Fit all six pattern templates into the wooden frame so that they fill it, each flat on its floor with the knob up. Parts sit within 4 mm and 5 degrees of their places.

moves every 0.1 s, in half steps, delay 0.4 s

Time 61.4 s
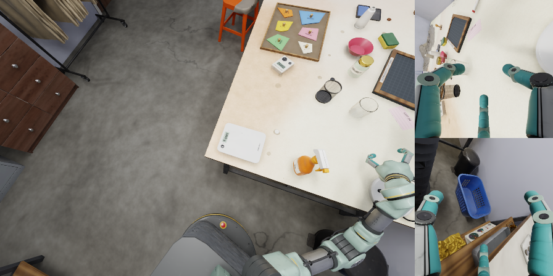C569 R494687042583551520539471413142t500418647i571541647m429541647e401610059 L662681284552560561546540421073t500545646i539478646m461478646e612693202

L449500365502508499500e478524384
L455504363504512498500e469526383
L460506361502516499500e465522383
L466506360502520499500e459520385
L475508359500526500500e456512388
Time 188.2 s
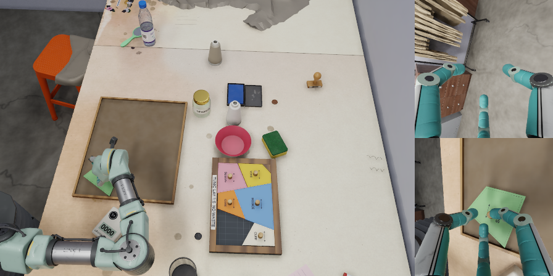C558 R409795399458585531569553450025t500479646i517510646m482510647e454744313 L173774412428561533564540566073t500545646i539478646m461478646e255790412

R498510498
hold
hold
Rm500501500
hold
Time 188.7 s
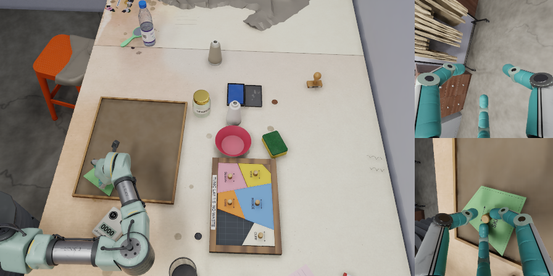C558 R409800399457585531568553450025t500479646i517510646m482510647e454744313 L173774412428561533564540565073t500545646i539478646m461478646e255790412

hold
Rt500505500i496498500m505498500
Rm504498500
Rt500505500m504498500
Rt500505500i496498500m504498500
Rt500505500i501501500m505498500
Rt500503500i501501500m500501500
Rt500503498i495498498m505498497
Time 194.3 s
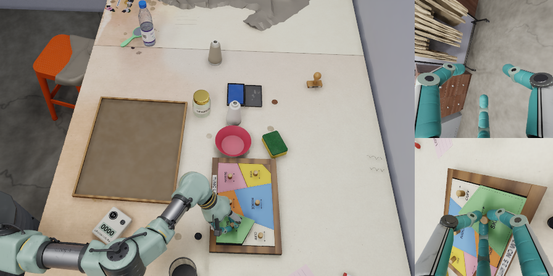C558 R521793349549585481421552531011t500488646i513507646m488507646e450730305 L173774412428561533564540565073t500545646i539478646m461478646e255790411

R498514498
R498510498
R498506498
R498504498
R498504496
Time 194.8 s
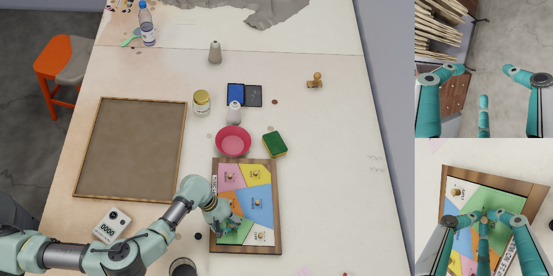C558 R521797349548586482419551530011t500488646i513507646m488507646e451731305 L173774412428561533564540565073t500545646i539478646m461478646e255790411

hold
hold
hold
Rt500505498i490496495m510496495
Rt500502499i497498498m504499498
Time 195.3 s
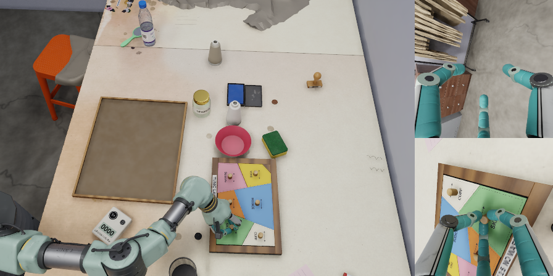C558 R521799349548586482420551530011t500488646i513507646m488507646e451732305 L173774412428561533564540565073t500545646i539478646m461478646e255790411

Rt500499500i501500500m499500500
Rt500498500i502501500m498501500
Rt500497500i503502500m498502500
Rt500496500i503502500m497502500
Rt500487500i511507500m489507500
Rt500480500i521513500m480513499
Rt500475500i530518499m471518498
Rt500474500i537523497m464522497
Rt500477500i538524495m464523495
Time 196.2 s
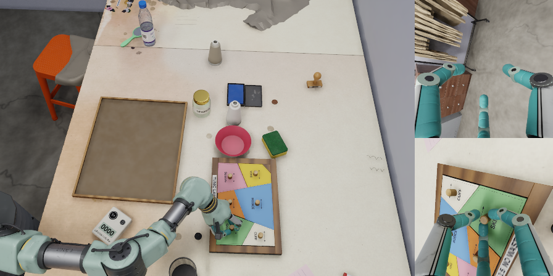C558 R521799349548586482420551530023t500480646i517509646m483509646e451732305 L173774412428561533564540565073t500545646i539478646m461478646e255790411

Ri532522494m470520495
Ri524519495m482514497
Ri516515497
Ri510512499m486511499
Ri508512500m486510500
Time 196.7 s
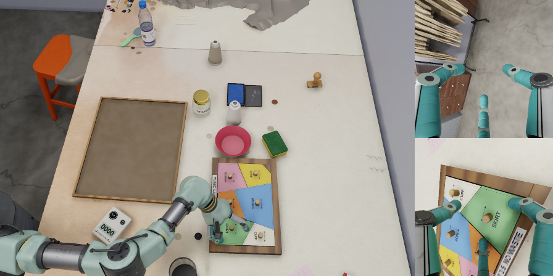C558 R521797348548586482420552530104t500444647i557529642m447529643e451731305 L172774411428561533564540565073t500545646i539478646m461478646e255790411

R496510504i506511500m487510500e502512500
R496496504i504511501
R496474504i502511501m488510499
R492446505500498498500i501509501m488509499
R486416501499496494500i497505500m494505499
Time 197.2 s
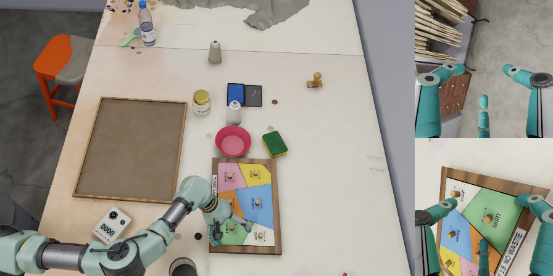C558 R521797348548586482420551530109t500442647i561532644m447530645e451731305 L172774412428561533564540565073t500545646i539478646m461478646e256791411

R468390499498490484500i492496501m509494502
R452382499496482476500i490489501m513491502
R438394500495476468500i492489501m512491501
R432410503493472467500e462440444
R432434503493472467500i497497500
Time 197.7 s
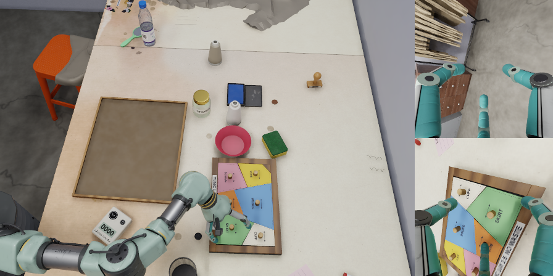C558 R520787349550585483420553528119t500442647i559540646m438538645e449727302 L173774412428561533564540565073t500545646i539478646m461478646e255790412

R438452502493474469500
R448468501495480474500i499499500
R458478500496484480500
R472486499499490486500
hold
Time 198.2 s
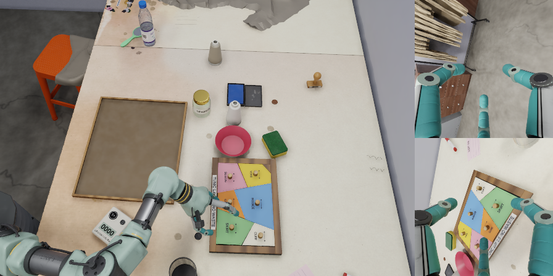C558 R508771350569571489430570512101t500442647i551529646m449529646e442715292 L173774412428561533564540566073t500545646i539478646m461478646e255790412

hold
hold
hold
hold
B503500500
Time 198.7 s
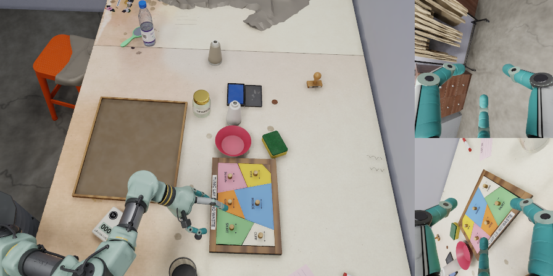C558 R503768350576564493436577506100t500442647i550529646m449529646e439712289 L173774412428561533564540565073t500545646i539478646m461478646e255790412

B512501500
B525502500
R499498506498500500500 B537503499
B547503499
B554504499
R498498500 B557504499
B556504499
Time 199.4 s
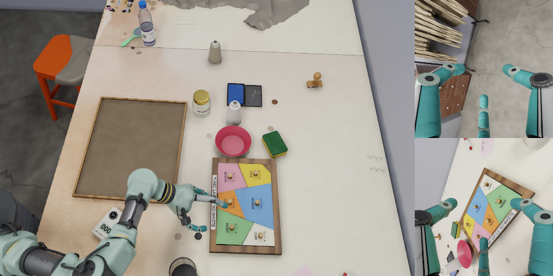C558 R503768356576564494436577507100t500442647i550529646m450529646e439712298 L173773417428561534564539566073t500545646i539478646m461478646e255791420

B552504499
B544504499
B533503500
B521501500
B510500500
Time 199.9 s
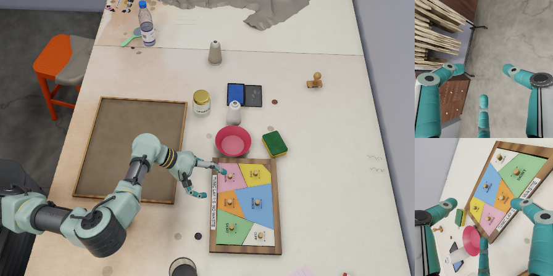C558 R504768385576564493436577506100t500442647i550529646m450529646e439712326 L173774447428561533565540565073t500545646i539478646m461478646e256790449

B512497500
B524493500
B538490500
B544489500
B542489501
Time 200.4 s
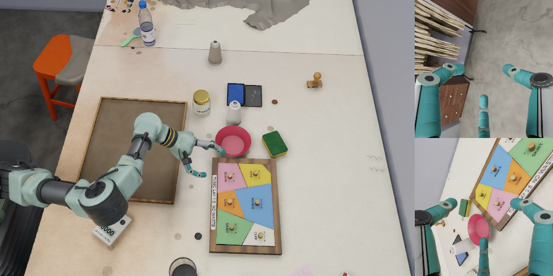C558 R504768397576564493436577506100t500442647i550529646m450529646e440712336 L173774460428561534565540565073t500545646i539478646m461478646e256790460

B532491501
B516496500
hold
hold
hold
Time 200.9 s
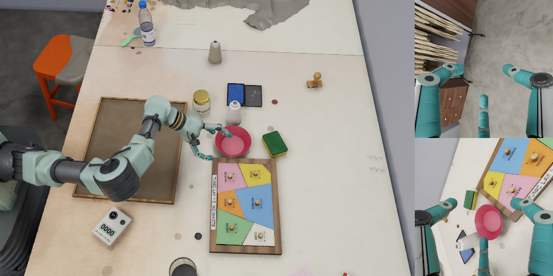C558 R511769418576564492436576506100t500442647i550529646m450529646e447712356 L180774480428561533565540565073t500545646i539478646m461478646e263791479

hold
hold
hold
hold
hold
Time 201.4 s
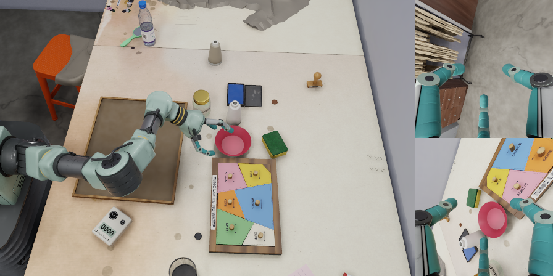C558 R511767417576564493436577507100t500442647i550529646m450529646e447712357 L180774480429561534565539565073t500545646i539478646m461478646e263790480

hold
hold
R490500485500500502500
R479502468500498504500
R466508445501496508500
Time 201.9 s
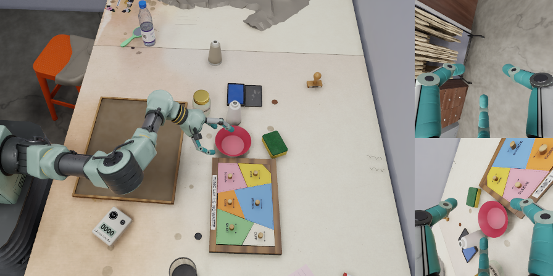C558 R511768418576564493436577506100t500442647i550529646m450529646e447712357 L181774480428561534565540565073t500545646i539478646m461478646e263790480

R458514428501496512500
R455522412501496514500
R452532402502496516500
R453540394501494514500
R457548392501494514500
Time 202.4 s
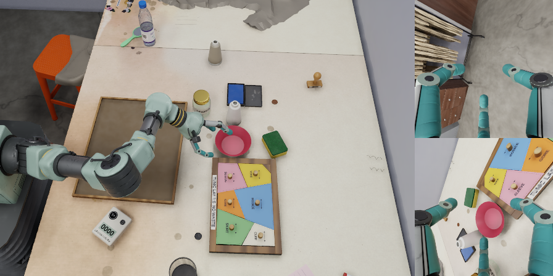C558 R508769413575566494434575506100t500442647i550529646m450529646e443711350 L181774481428561534565540565073t500545646i539478646m461478646e263790480

R467558391
R477566394501498508500
R490572403
R499574414
R507570431
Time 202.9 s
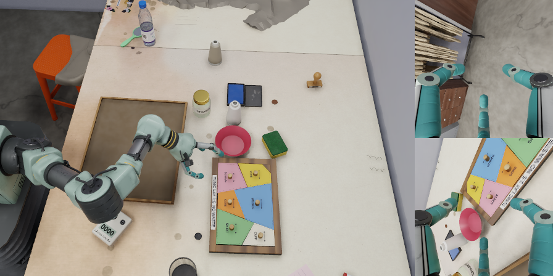C558 R500776395569573497428569504100t500442647i550529646m450529646e432713333 L181774480428561534565540565073t500545646i539478646m461478646e263791480

R513564446
R520562464
R526558479498500498500
R527544489500500496500
R528526495
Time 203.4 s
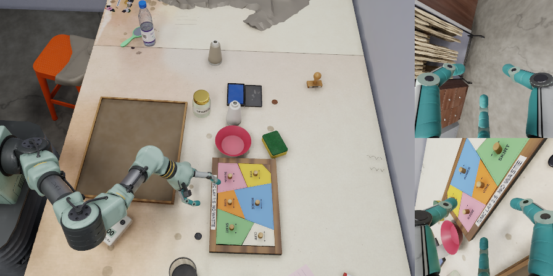C558 R499790378567574498426567504100t500442647i550529646m450529646e426722322 L181774480428561534565540565073t500545646i539478646m461478646e264791480

R526508495500500496500
R524500496500500496500
R524498498500500496500
R526496497499500494500
R530496497499500494500
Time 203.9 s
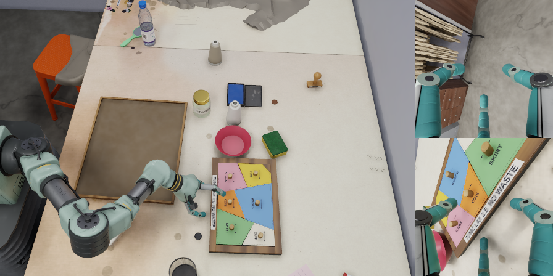C558 R504800375568573497427568503100t500442647i550529646m450529646e429728322 L181774481428561534565540565073t500545646i539478646m461478646e264791480

R540496496499500492500
R554500495499502490500m500496501
R570502493501502488500i498494502m501494502
R588506491501502486500i498488502m501491503
R601510490498500482500i498483503m502486503
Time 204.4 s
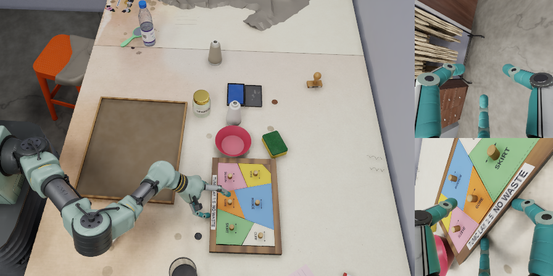C558 R507799374569572497428569503104t500442647i551534646m450534645e430729323 L180774481429561534565540565073t500545646i539478646m461478646e263791480

R613512488498500480500i496478504m503481504
R605508489498500480500i496480503m504482503
R597500490498502480500i495485502m503485502
R596498490498502480500i495486501m503485501
R596496490498502480500i496487500
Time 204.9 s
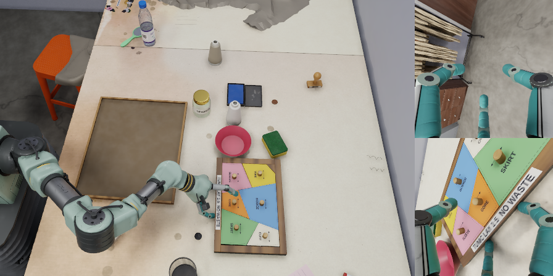C558 R518799374572570497430572504107t500442647i552537646m449538646e435732327 L180774481429561533565540565073t500545646i539478646m461478646e264791480

R596496490498500482500i496487500m504486500
R592494491498500482500
R583494490498500482500m505488500
R574492493500500482500i496489499
R564492494500500484500m506489500
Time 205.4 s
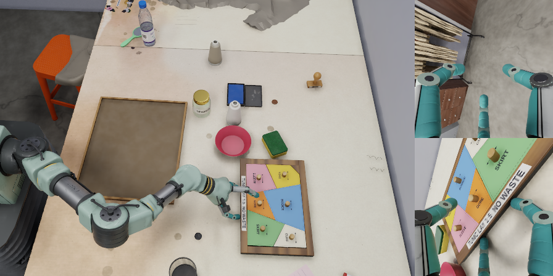C558 R535800373577563496437577504102t500442647i550529647m448530647e441738332 L180774481429561533565540565073t500545646i539478646m461478646e264791480

R552492497501500486500
R540492498499500488500m507489499
R528492497499500490500m507490499
Ri496490500
hold
